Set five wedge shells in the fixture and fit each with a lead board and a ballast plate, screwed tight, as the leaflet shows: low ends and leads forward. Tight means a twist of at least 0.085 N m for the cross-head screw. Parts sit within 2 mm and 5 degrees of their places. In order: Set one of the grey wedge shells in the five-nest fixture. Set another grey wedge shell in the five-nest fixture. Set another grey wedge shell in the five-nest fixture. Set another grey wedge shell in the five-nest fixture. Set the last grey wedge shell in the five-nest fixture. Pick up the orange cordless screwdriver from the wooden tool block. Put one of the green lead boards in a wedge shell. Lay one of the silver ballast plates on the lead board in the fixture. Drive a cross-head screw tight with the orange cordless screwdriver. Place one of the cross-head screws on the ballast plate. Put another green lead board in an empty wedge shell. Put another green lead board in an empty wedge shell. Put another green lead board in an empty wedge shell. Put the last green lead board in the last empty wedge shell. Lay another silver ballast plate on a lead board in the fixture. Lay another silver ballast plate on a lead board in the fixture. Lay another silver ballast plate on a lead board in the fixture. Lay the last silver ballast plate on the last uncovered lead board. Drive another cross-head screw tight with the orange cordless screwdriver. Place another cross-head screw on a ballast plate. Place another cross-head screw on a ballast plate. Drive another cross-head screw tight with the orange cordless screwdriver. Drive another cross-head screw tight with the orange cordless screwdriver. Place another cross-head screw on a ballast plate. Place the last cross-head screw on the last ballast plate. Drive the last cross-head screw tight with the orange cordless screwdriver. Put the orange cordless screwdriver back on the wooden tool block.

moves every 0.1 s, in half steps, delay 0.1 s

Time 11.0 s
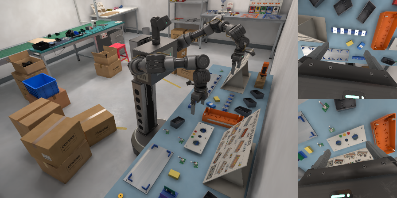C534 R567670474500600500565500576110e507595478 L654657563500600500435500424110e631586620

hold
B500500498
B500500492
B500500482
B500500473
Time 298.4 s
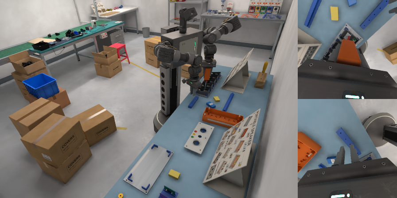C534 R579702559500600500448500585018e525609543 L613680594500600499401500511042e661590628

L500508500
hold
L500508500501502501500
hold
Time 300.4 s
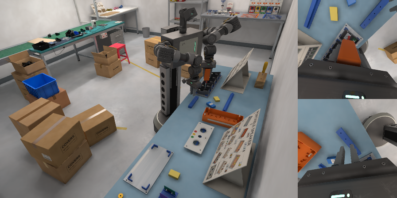C534 R579702559500600500448500585018e525609543 L613681593501600500401501513042e661590627

hold
L501508501501502501500
hold
hold
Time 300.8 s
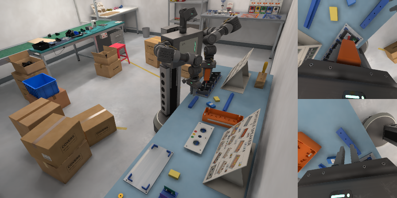C534 R579702559500600500448500585018e525609543 L613681594500600499401500514042e661591627

L501508501
hold
L501510501
hold
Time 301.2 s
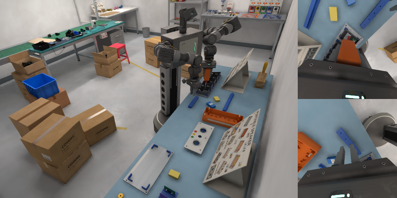C534 R579702559500600500448500585018e525609543 L613681593500600499401500514042e661591627

hold
L500508500501502499500
hold
L501508501
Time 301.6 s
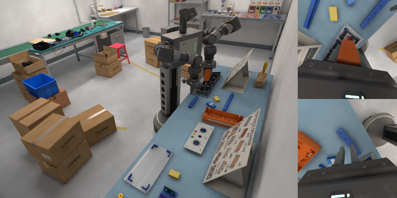C534 R579702559500600500448500585018e525609543 L613682593500600500401500515042e661591627

L501508501
hold
L501508501
L501510501501502501500
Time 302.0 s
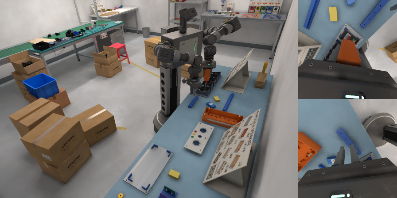C534 R579702559500600500448500585018e525609543 L613682593501600500401501515042e661591627

hold
hold
hold
hold
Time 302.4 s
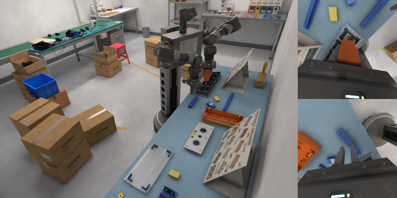C534 R579702559500600500448500585018e525609543 L613682593500600500401500515042e661591627

hold
hold
hold
L501508501501504501500
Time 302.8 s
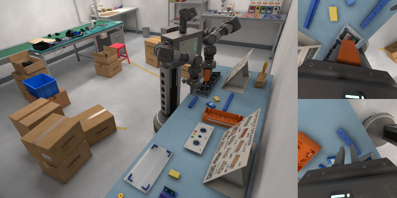C534 R579702559500600500448500585018e525609543 L613682593501600500401501514042e661591627

L501498499500502500500
hold
hold
hold
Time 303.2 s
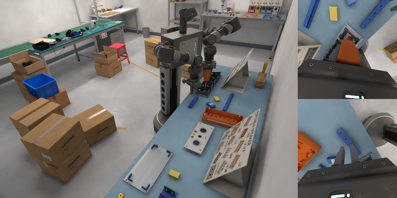C534 R579702559500600500448500585018e525609543 L613682593500600500401500513042e661591627

hold
L500498500500494500500
L500498500500486500500
L500498500500482500500
L501498501500482500500
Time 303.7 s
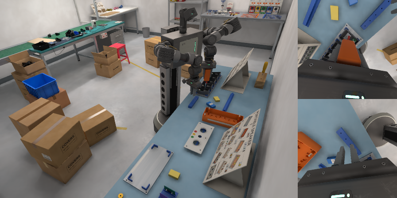C534 R579702559500600500448500585018e525609543 L613682593500600500400500507042e661591627

L501488501
L500474503
L499454501
L504442498499498499500
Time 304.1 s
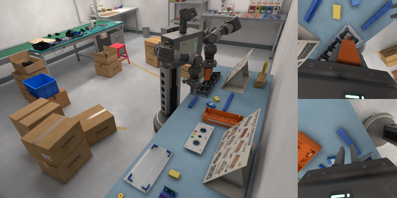C534 R579702558500600500448500585018e525609543 L613679593500600500400500501042e661591627

L532438488500492500500
L565446475500488500500
L594464463499482501500e542482531
L608484459499480501500e543494524
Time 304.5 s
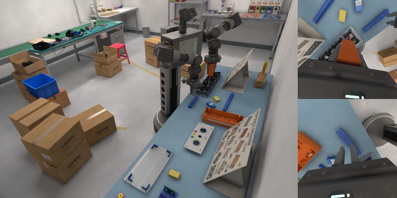C534 R579702559500600500448500585018e525609543 L621668590500600500400500495042e664585632

L612496458500478500500e539504519
L613498456500478500500e533510514
L613498456499476499500e527512508
L612498458499478499500e520510504
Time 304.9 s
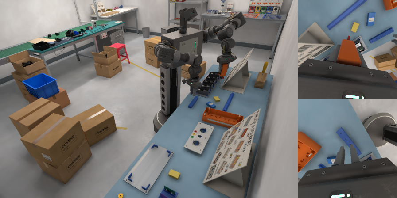C534 R579702559500600500448500585018e525609543 L642667582499600500402499481042e671585636

L615498457499478499500
L616498456500478500500
L613498456499478499500
L614498459500476497500
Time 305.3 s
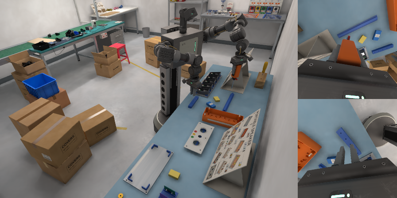C534 R579702559500600500448500585018e525609543 L664667574499600500406499466042e675588636

L615498473500476497500
L618498490500476497500
L616498514499476499500
L614498537499474499500e541506523
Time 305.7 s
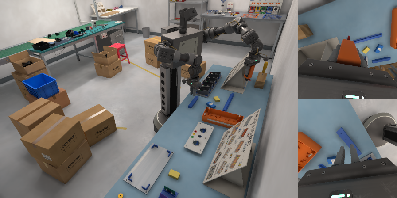C534 R579702558500600500448500585018e525609543 L687667569500600500412500452042e674593632

L607496560500474500500e559494544
L598496573500478500500e569490558
L591496581500478500500e572490566
L587498582500478500500e568492568
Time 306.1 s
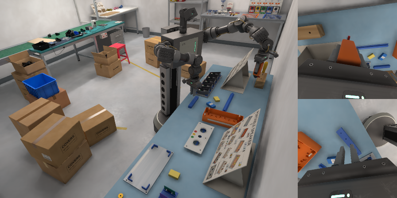C534 R579702559500600500447500585018e525609543 L707667580500600500421500438042e684594639

L586498584500478500500e562494568
L585496585500478500500e557496569
L582496588500478500500e552498568
L581496590501478499500e547498568
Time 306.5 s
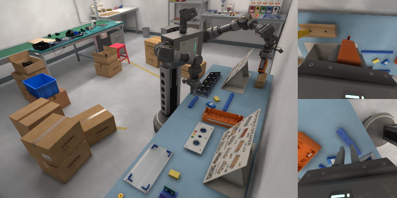C534 R579702559500600500448500585018e525609543 L724667596500600499431499427042e697593652

L578498590501478499500e541500565
L573496583500480500500e533500559
L558496567500484500500e524502545
L538496547500488500500e516500530
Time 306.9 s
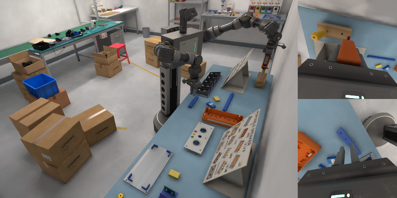C534 R579702559500600500448500585018e525609543 L739667613500600499442499418042e705593665

L519496524
L506496508
hold
hold
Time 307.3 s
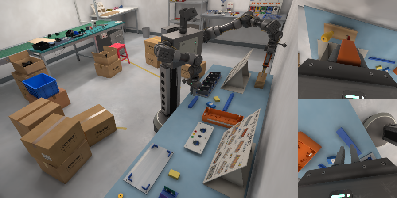C534 R579702559500600500448500585018e525609543 L743667618500600500445500416042e708593670

hold
L501510499
L501522496
L501530496
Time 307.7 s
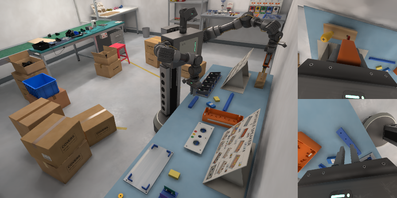C534 R579702559500600500448500585018e525609543 L743668617500600500445500416042e708593669

L500532497
L500540500
L499550501
L499558501
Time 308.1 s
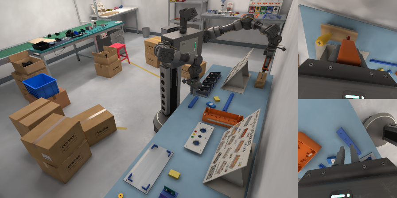C534 R579702559500600500447500585018e525609543 L743676617500600500445500416042e710597669

L499558501
L500544500
L500528500
L500512500
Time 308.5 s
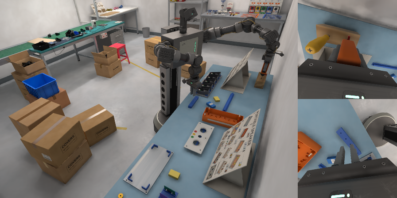C534 R579702559500600500448500585018e525609543 L743686617500600500445500416042e713604670

L500506500
hold
hold
hold
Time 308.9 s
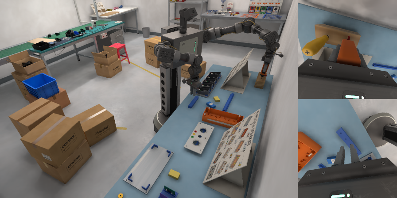C534 R579702559500600500448500585018e525609543 L743688617500600500445500416042e713605670

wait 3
L499496499
hold
hold
L500498500500500500518
hold
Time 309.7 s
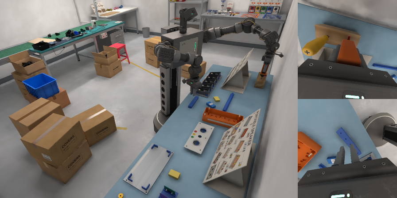C534 R579702559500600500448500585018e525609543 L743688617500600500445500416042e713605670

hold
hold
L500492500
L500476500e491480498
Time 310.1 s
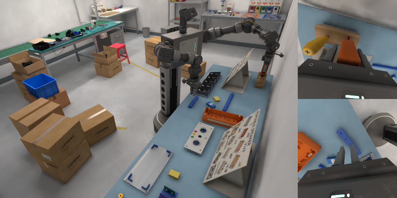C534 R579702559500600500448500585018e525609543 L743688617500600500445500416060e713605670

L500452500
L497432500
L497418500
L500416500501500499500
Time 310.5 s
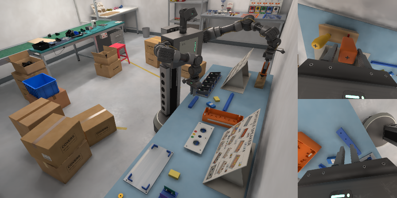C534 R579702559500600500448500585018e525609543 L743678617500600500445500416060e711600670

L500428500
L499446499
L500468500
hold
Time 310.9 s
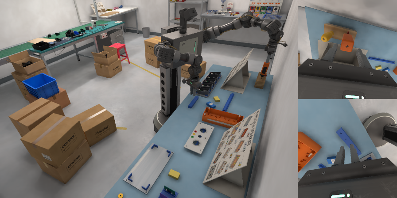C534 R579702559500600500448500585018e525609543 L743665617500600500445500416060e707593668

L500496500
hold
hold
hold
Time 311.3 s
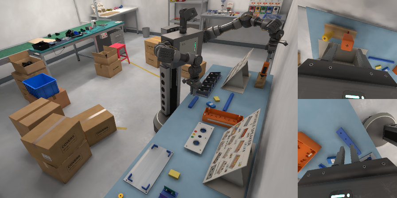C534 R579702559500600500448500585018e525609543 L743664617500600500445501416060e706592667

hold
hold
hold
hold
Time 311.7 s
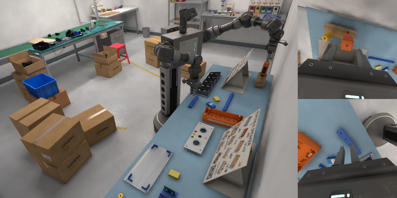C534 R579702559500600500448500585018e525609543 L743664617500600500445501416060e706592667

done
